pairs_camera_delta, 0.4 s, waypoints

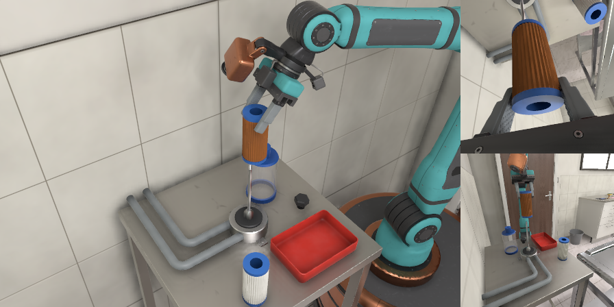R 51 -74 954, -50 78 37, 40 59 -70, 56. Camera 928, 0 -76 -65

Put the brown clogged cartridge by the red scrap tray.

position x=+97 y=+75 z=+7 rotation rx=+0.1 ry=-3.9 rz=-3.4 grip=-10
